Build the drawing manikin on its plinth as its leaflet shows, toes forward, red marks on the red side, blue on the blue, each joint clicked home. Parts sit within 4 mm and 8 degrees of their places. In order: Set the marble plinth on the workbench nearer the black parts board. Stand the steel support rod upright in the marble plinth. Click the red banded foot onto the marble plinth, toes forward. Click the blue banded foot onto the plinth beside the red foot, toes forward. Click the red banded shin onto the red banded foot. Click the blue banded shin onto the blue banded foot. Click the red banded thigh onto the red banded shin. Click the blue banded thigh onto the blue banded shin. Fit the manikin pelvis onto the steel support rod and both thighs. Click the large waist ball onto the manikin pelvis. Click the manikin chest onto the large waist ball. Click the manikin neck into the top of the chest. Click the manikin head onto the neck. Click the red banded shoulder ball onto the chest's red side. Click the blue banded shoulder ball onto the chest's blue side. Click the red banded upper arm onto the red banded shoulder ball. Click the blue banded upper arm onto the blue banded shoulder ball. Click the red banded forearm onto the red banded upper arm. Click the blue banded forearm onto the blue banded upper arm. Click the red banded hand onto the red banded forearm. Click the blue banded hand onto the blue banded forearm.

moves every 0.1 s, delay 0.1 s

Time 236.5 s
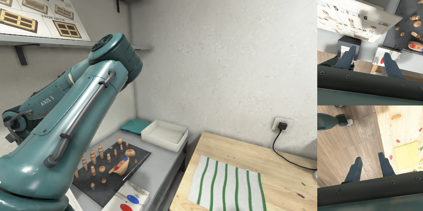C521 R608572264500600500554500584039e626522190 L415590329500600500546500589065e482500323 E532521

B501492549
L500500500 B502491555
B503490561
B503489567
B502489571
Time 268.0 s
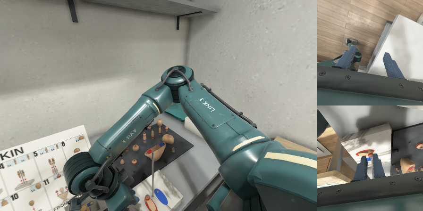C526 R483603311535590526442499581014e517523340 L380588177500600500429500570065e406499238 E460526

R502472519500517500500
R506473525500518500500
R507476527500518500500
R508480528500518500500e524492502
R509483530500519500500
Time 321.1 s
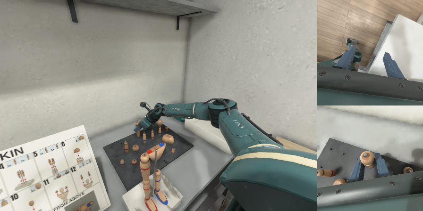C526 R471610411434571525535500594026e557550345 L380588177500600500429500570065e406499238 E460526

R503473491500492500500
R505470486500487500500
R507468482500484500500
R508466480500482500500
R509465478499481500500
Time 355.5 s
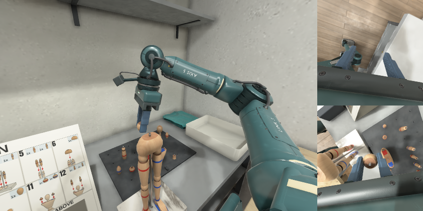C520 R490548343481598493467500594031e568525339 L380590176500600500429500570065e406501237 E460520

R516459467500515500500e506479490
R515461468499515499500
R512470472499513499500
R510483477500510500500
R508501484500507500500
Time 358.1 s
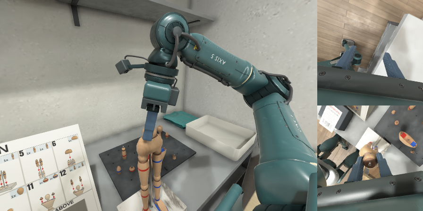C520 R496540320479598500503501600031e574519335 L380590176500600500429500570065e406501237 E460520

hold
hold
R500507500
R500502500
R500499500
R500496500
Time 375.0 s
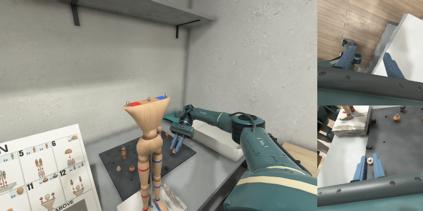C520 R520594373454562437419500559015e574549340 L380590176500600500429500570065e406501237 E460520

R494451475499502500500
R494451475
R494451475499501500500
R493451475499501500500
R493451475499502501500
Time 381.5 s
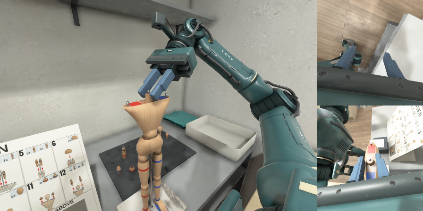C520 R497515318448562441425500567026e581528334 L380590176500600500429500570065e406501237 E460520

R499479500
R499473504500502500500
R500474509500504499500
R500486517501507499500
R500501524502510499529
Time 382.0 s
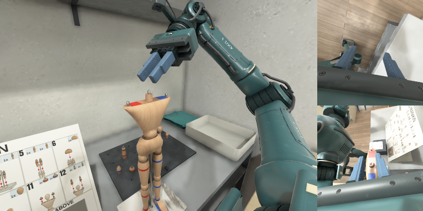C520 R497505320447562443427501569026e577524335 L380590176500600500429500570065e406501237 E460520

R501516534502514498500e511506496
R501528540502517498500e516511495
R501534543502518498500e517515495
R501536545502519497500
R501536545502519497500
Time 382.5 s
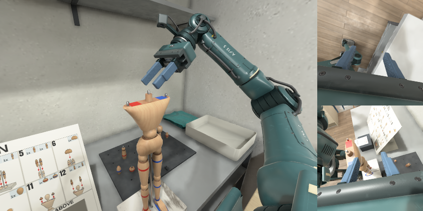C520 R497514339436566461448500586055e582527334 L380590176500600500429500570065e406501237 E460520

R501535544502518497500
R502536545501519497500
R503535544501519497500
R503535544501519497500
R503535544501519497500
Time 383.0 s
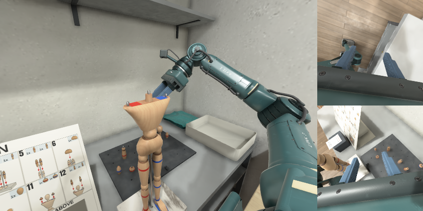C520 R498534364430570486481501598055e587534332 L380590176500600500429500570065e406501237 E460520

R503536544501519497500
R503535544501519497500
R503534544500519497500
R503535543500518497500
R503535543500518496500e490498506
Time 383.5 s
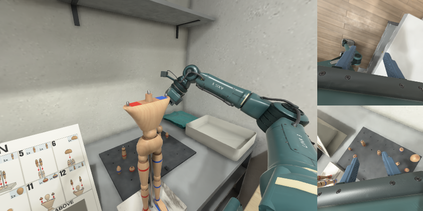C520 R500555391435575513521500598055e586538333 L380590176500600500429500570065e406501237 E460520

R503535544500519497500
R503533543500519497500
R504535543499519497500
R504534543499519497500
R504534543499519498500
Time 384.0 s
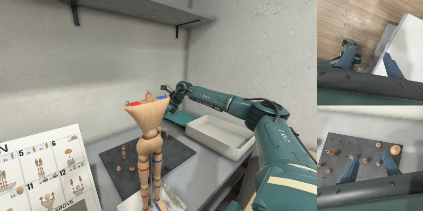C520 R502572412446578531550500587055e579538337 L380590176500600500429500570065e406501237 E460520

R504534541499518498500
R503531538498517498500
R502524530499513498500
R501516520500509499500
R500508510500505500500
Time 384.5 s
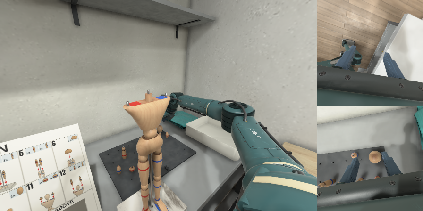C520 R505589433461582543574500567055e563541344 L380590176500600500429500570065e406501237 E460520

R499502503500502500500
R499499500
hold
hold
hold
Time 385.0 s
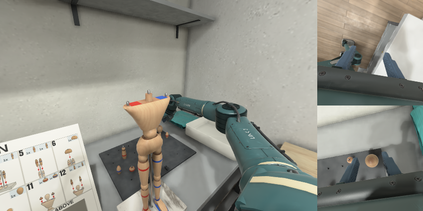C520 R505591435463582545577500564055e560542345 L380590176500600500429500570065e406501237 E460520

R498506501
R497513502
R498519502
R500522501
R500521501
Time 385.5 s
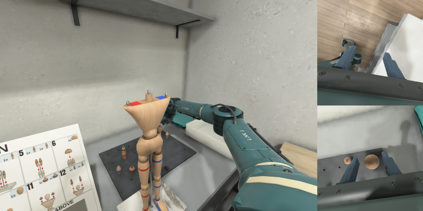C520 R504598436463582544577500564055e558544345 L380590176500600500429500570065e406501237 E460520

R500517500
R499510500
R499504500
R500501500
hold
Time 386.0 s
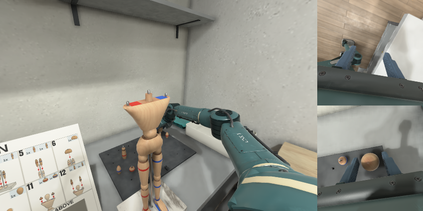C520 R504604436463582545577500564055e557548345 L380590176500600500429500570065e406501237 E460520

R500500500500500500460
R500500500500500500460
R500500500500500500460
R500500500500500500460
R500500500500500500490
R500500500500500500490
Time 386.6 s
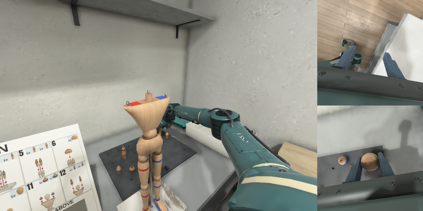C520 R504604436463582545577500564037e557548345 L380590176500600500429500570065e406501237 E460520

R500500500500500500490
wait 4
R500490500
R500477500
R500463499
R500454496500499500500
R500449490500498500500e512475496
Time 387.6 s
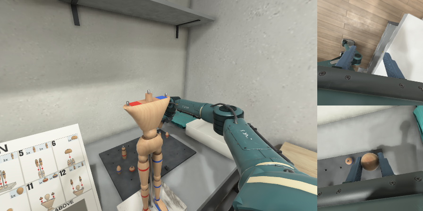C520 R504592436463582545577500564037e558544345 L380590176500600500429500570065e406501237 E460520

R501448483500496500500
R500453475499494500500
R500456468499493500500
R500461461500492500500
R500466457500491500500
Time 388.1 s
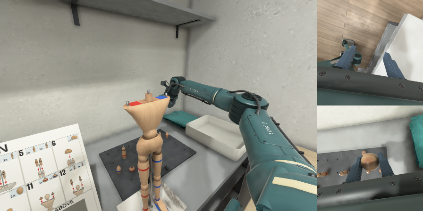C520 R504566423459581541570500571037e569533341 L380590176500600500429500570065e406501237 E460520

R500468455499490500500
R499469453499489500500
R499469452499489500500
R500469452499490500500
R500469452499490500500
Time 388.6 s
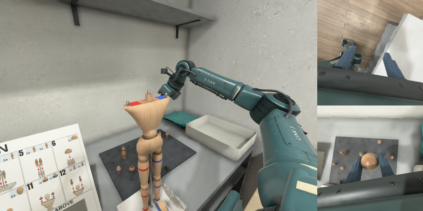C520 R504549398452581533556499583037e582531335 L380590176500600500429500570065e406501237 E460520

R500470453499490500500
R500470453499489500500
R500469452499489500500
R499469452499489499500e504491495
R499469452500490499500
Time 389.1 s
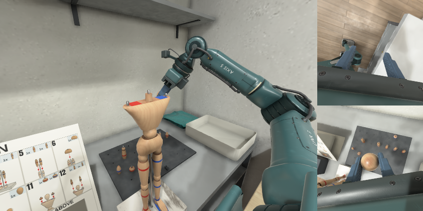C520 R504532372447582523540500592037e587531331 L380590176500600500429500570065e406501237 E460520

R500469453500490500500
R500470453499490500500
R500470453499489500500
R500469452499489500500
R500469452499490500500
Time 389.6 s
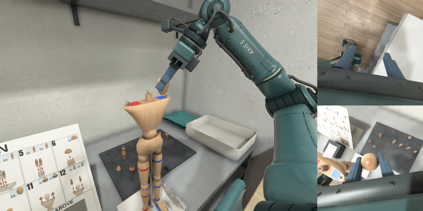C520 R504515346444582513522499598037e587525329 L380590176500600500429500570065e406501237 E460520

R500469453499490500500e493480497
R500472457499490500500e493479496
R500476462500492500500
R500487473500494500500
R499497484499496500500
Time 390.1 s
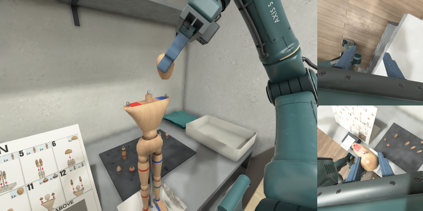C520 R505501323443582504505499600037e583515328 L380590176500600500429500570065e406501237 E460520

R500508492499498500500
R500514497
R500510500
hold
R500501500
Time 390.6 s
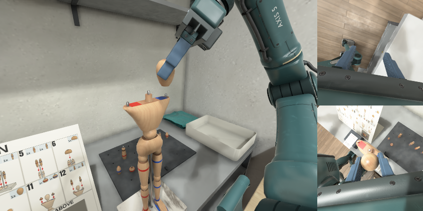C520 R504505319443582502503500600037e584516328 L380590176500600500429500570065e406501237 E460520

hold
R499500500
R492500500
R485501500
R481502500
R482502500500500501500
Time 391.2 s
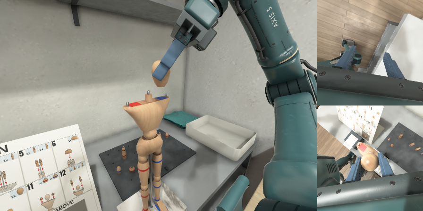C520 R500505319443582502502500600037e581514329 L380590176500600500429500570065e406501237 E460520

R488503500
R495504500
R498505500
R500506500
R500505500
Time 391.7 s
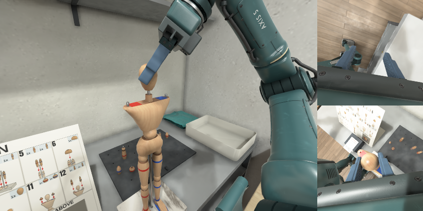C520 R495507319442582502502500600037e580514329 L380590176500600500429500570065e406501237 E460520

R500503500
hold
hold
R500505500
R500508500
hold
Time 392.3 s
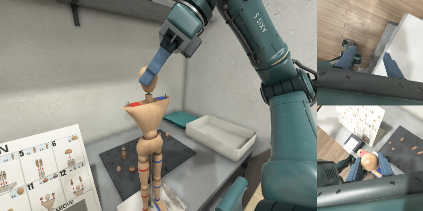C520 R496508319441581502503500600037e581515330 L380591176500600500429500570065e406501237 E460520

R500507501
hold
hold
R499511501
R500515500
R500513500
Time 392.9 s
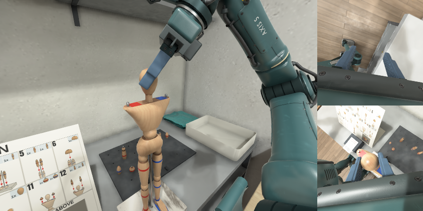C520 R496509320441580502503499600037e582516330 L380591176500600500429500570065e406501237 E460520

hold
hold
R499507501
R499503501
R499501501e499495498
R500499500
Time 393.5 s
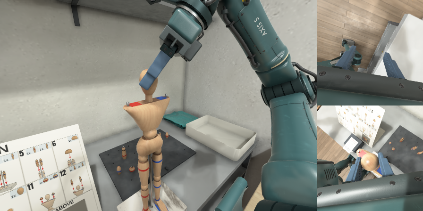C520 R496509320441581502503500600037e581516330 L380591176500600500429500570065e406501237 E460520

hold
hold
hold
R500499500500500500511
hold
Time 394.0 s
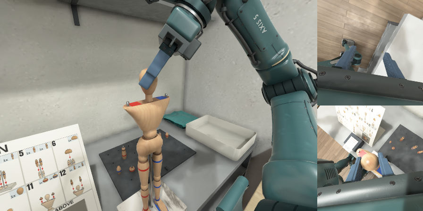C520 R496509319442582501502500600041e581515329 L380590176500600500429500570065e406501237 E460520

R500499500
hold
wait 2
R500490500
R499480501
R496478506500499500500
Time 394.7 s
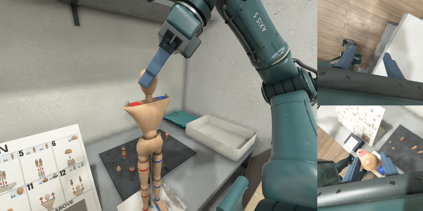C520 R496507320442582501502500600048e581514329 L380590176500600500429500570065e406501237 E460520

R492481514500498499500
R486489525500497499500
R481498533500496499491
R481508536500496498500
R482516534500495498500e488503507
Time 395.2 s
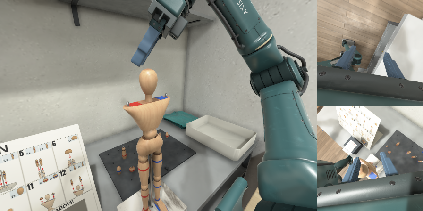C520 R490499330443582498498500600047e572509331 L380590176500600500429500570065e406501237 E460520

R484529529501494498500
R487542524501494498500
R491551518500494498500
R494553513500494498500
R496554510501495498500
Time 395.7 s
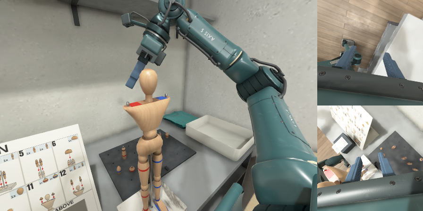C520 R482517344448585493487500599039e569516336 L380590176500600500429500570065e406501237 E460520

R496555509501495498500e509519503
R496554509500494498500
R496555509500494498500
R496554509501495498500
R496554509501495498500
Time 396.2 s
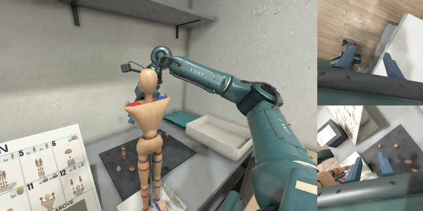C520 R479550350453587488475500597039e573529339 L380590176500600500429500570065e406501237 E460520

R496553509501494498500
R495555509501494498500e496513504
R495554510501495498500e494511504
R496553509501495498500e491512505
R496553509501495498500e491514505
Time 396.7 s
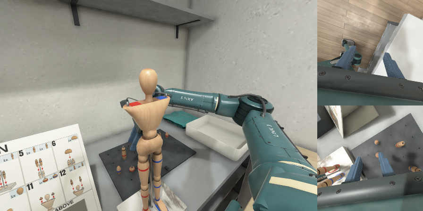C520 R477577355457589485466500594039e571535340 L380590176500600500429500570065e406501237 E460520

R496547509501495499500e489512505
R497538507501496499500
R498525504501498499500
R499513502
R500503501500500500500
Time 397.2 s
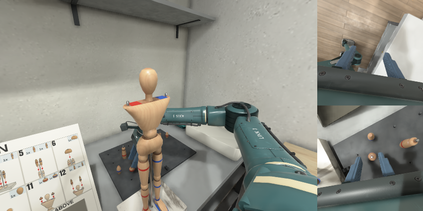C520 R475600359461591483459500591039e566541343 L380590176500600500429500570065e406501237 E460520

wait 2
R500500500
hold
R498503500
R495509499
R494515499
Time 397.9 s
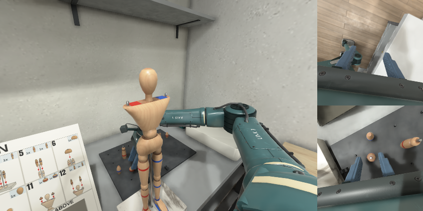C520 R474601360461591483459500591039e565542343 L380590176500600500429500570065e406501237 E460520

R496517499
R498514499
R499507500
R500503500
hold
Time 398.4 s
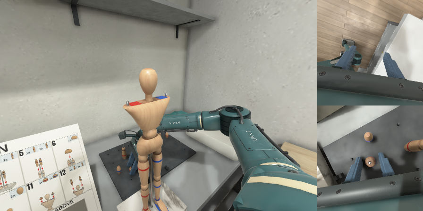C520 R473608359461591483459500591039e563544344 L380590176500600500429500570065e406501237 E460520

hold
R500500500500500500461
hold
hold
hold
